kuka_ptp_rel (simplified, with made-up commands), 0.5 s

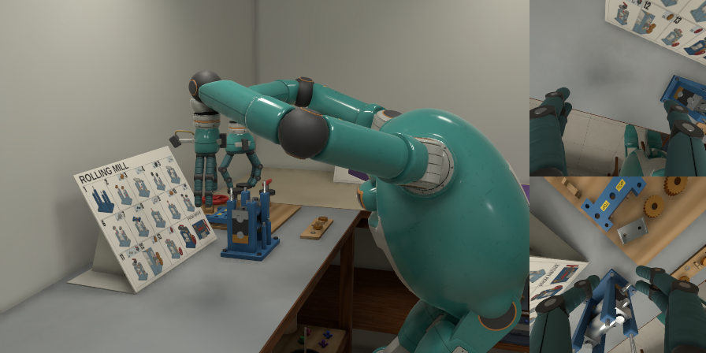R joints 125 68 -86 100 -73 89 29, 509 -180 958, -2 -2 -100, -86 -50 2, 50, tips 0 -34 145, 12 33 147, -12 33 146. L joints 122 71 -72 90 -74 102 -41, 536 229 1029, 0 0 -100, 0 -100 0, 126, tips 0 75 145, 12 -74 147, -12 -74 147. Torso joints 393. Base. Camera 313 1592 1369, 7 -97 -22, -100 -7 -1

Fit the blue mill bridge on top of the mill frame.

R: PTP_REL {A1 -5.75, A2 4.52, A3 -6.01, A4 -9.40, A5 -2.88, A6 -7.07, A7 15.03}
R: GRIP(50.0)
L: PTP_REL {A1 0.16, A2 0.02, A3 0.06, A4 -0.02, A5 0.03, A6 0.12, A7 0.03}
